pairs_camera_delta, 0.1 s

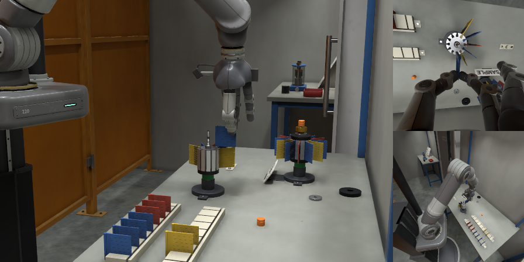R 95 -15 1329, 3 95 32, 26 -32 91, 0, tips 0 -11 175, 30 94 176, 0 9 177, -30 96 176. Base. Camera 1296, 0 -98 -20

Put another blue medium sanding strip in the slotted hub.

position x=+0 y=+7 z=+1 thumb thumb_x=+0 thumb_y=+17 thumb_z=-8 index index_x=+0 index_y=+0 index_z=+0 middle middle_x=+0 middle_y=-27 middle_z=-14 ring ring_x=+0 ring_y=+0 ring_z=+0
